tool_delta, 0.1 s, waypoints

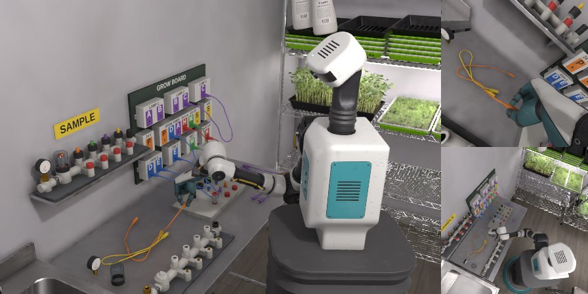R -123 842 1431, -2 100 -4, -91 0 42, 0, tips 18 36 124, 18 57 125, 6 45 62, -10 43 56, -22 42 51. Base. Camera 975, 0 40 92, 100 0 0

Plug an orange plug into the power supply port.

R484518465492520543500t503521492i502480491m500500500r500500500l501499500 B500501500
